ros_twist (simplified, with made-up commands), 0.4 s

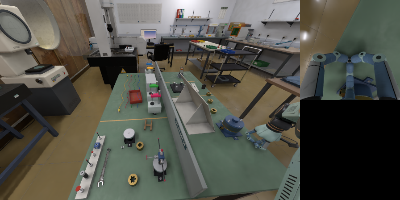R 358 -426 -1, 0 0 -100, -6 100 0, 9, tips 0 -14 132, 10 6 132, -11 6 132. Base. Camera 68 207 571, 79 -3 -62, -3 -100 0

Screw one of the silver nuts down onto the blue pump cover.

twist: {linear: {x: 0.001, y: 0.000, z: 0.033}, angular: {x: 0.00, y: 0.00, z: 0.00}}
gripper: {position: 0.000}
thumb: {thumb_x: 0.000, thumb_y: 0.000, thumb_z: 0.000}
index: {index_x: 0.000, index_y: 0.000, index_z: 0.000}
middle: {middle_x: 0.000, middle_y: 0.000, middle_z: 0.000}
cmd_vel: {linear: {x: 0.000, y: 0.000}, angular: {z: 0.000}}
